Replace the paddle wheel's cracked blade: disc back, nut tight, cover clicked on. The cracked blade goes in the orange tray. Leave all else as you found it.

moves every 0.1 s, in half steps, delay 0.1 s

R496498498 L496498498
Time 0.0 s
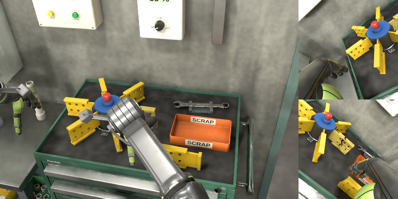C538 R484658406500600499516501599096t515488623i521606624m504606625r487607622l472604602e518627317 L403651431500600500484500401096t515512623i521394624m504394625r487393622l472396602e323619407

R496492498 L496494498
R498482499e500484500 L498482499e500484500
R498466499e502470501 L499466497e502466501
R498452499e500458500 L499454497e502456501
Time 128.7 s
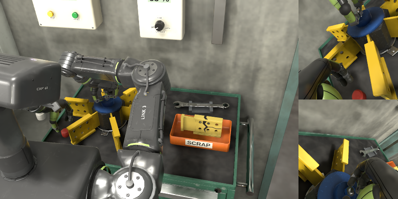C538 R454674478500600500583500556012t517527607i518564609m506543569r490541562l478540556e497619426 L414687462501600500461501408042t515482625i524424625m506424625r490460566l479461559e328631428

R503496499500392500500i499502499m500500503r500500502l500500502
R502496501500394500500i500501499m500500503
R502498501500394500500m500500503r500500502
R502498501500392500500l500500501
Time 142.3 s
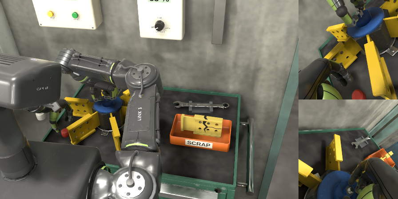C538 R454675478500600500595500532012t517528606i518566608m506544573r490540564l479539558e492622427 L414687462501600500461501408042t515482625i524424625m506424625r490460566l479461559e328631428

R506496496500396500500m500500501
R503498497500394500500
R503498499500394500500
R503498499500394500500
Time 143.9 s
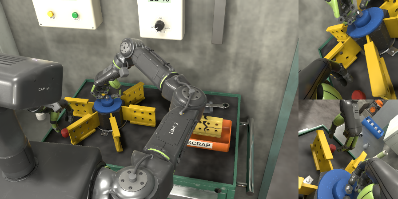C538 R454674479500600499400500493012t517528606i518566608m506544574r490540566l478539559e520638421 L414687462500600500461501408042t515482625i524424625m506424625r490460566l479461559e328631428

R498498495502458501500i500495500
hold
R506498496501504498500t500498500i500499499
R505498498501538498500t500504497i501493496m500500498r500500498l501500499e537500490
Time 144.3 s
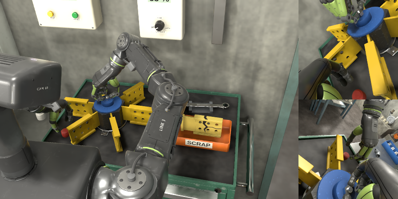C538 R453674479499600500406499466006t518532607i518562608m506544574r490540566l478539559e509637425 L414687462501600500461501408042t515482625i524424625m506424625r490460566l479461559e328631428

R504498500500578500500t501509495i502488494m500500497r500500497l501500497
R507496499502598501500t501511495i502488494m500500497r500500497e590498463
R508496497502600501500i502488494m500500497r500500497l501500497
R506496496501596503500t500508497i502489495m500500497r500500497e557470468
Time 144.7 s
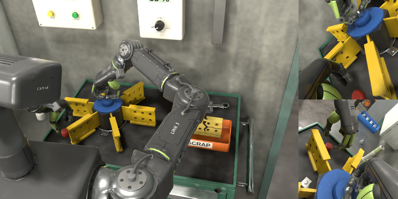C538 R454675479501600500402501520004t518533606i518561608m507544571r490540563l479539556e522637420 L414687461501600500461501408042t515482625i524424625m506424625r490460566l479461559e328631428

R504496495501592503500t500506498i502491496m500500497r500500497l501501498
R502496494501588503500t500504498i502492496m500500497r500500497l500500498
R502496496501586503500t500503499i501494497m500500497l500500498
R500496496502586501500t500501499i500495497m500500497r500501498l500501498
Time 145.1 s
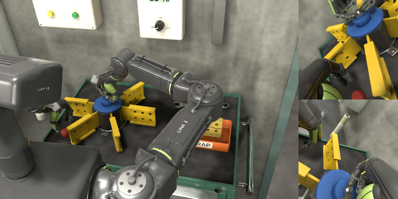C538 R455675479500600499436501577005t518533606i519561609m507544567r490540559l479539554e531630415 L414687462501600500461501408042t515482625i524424625m506424625r490460566l479461559e328631428

R500496496502590501500i500496498m500501498l500501499
R500496496502598501500t500500499i501497498m500501500r499502500l500501500
R500496496500604500500t500499500m500500502r499501502l500500502
R499496497500608500500m500499504r500500503l500500503
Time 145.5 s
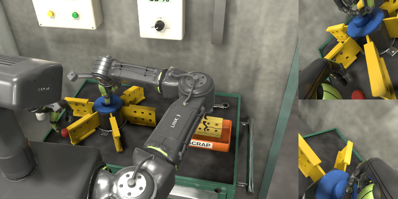C538 R455675478500600500500500600006t517532606i518561608m507545565r490541558l479540553e525624417 L414687461500600500461501408042t515482625i524424625m506424625r490460566l479461559e328631428

R499496497500608500500
R498498495500606500500t500503499i500497499e404496530
R498500495500608500500t501504498i500496498m500500499r500500499l500500499e399484522
R497498497500608500500m500501498r500501498
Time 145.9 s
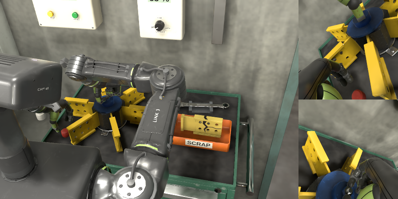C538 R455674478499600500572501570006t517531607i518560608m507544568r490541561l478540555e508623424 L414687461500600500461501408042t515482625i524424625m506424625r490460566l479461559e328631428

R497498497500586500500t501501499i501498499m500500499r500500499e419504511
R499500497498546499500t500499500i501500500m500500501r500500501l500500501
R501498498498492499500t500496501i500502500e499488497
R503500497500438500500t499494501i499504499e546468489
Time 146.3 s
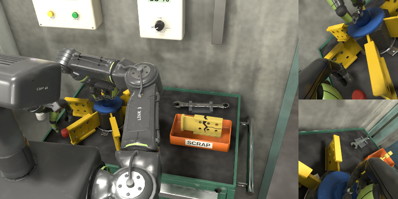C538 R454674478500600500596500528006t517532606i519561608m507544568r490541560l478540555e492622427 L414687462501600500461501408042t515482625i524424625m506424625r490460566l479461559e328631428

R506498496500406500500t499497500
R504496495500394500500t500499500i500503500m500500502r500499501l500500501
R503496499500392500500m500499504r500499503l500500502
R502496501500392500500i500501500m500500504r500499503
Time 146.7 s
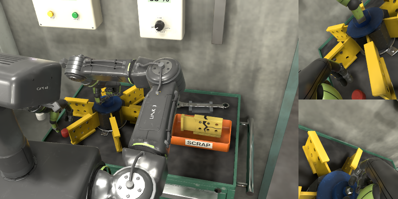C538 R454674478500600500556500583012t516527607i518565607m507544569r490541562l478540556e506617424 L414687461501600500461501408042t515482625i524424625m506424625r490460566l479461559e328631428

R502498501500394500500m500500503l500500502
R502498501500394500500m500500502r500500502
R503498499500398500500r500500502l501499502e559528473
R503498499502408501500
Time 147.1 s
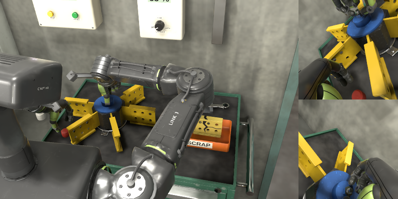C538 R454675478501600499480501598012t517527607i518566607m507543573r490540565l478540558e525621417 L414687462501600500461501408042t515482625i524424625m506424625r490460566l479461559e328631428

R502498501501416503500
R502498501500420500500m500500501
R502498501500420500500
R498500499500416500500e476552520
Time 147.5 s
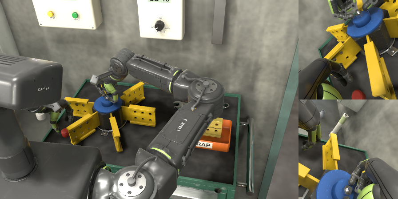C538 R455674479501600500426501568012t517527607i518566607m507543574r490540566l479539559e531627415 L414687461501600500461501408042t515482625i524424625m506424625r490460566l479461559e328631428

R498500499500408500500
R499500497501404498500
R499498497501398498500
R497500497500402500500t501505500i500496501
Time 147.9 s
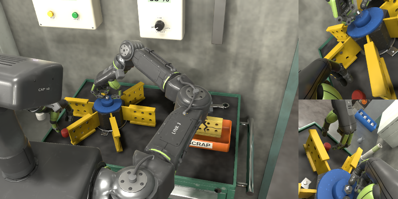C538 R454674479500600500400500506012t517527607i518566607m507543574r490540566l479539559e523636420 L414687462500600500461501408042t515482625i524424625m506424625r490460566l479461559e328632428

R498500495500434500500
R500498496500470500500i500495500
R503496497501494498500t500501500
R504498495503504499500t500501498i501496498m500500499r500500499
